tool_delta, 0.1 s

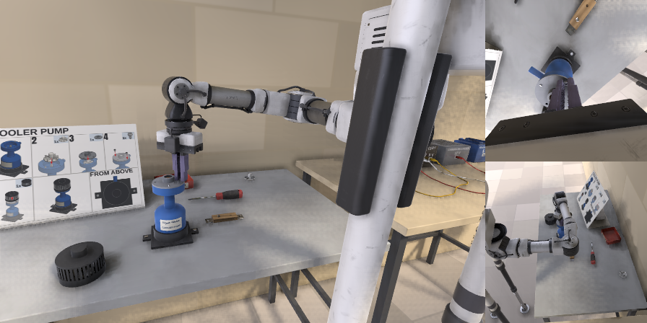R -157 260 667, 0 100 -1, 94 0 -35, 8. Base. Camera 441, 1 31 95, 100 -4 0

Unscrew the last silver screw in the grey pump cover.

R501500500500500438492 B500500500
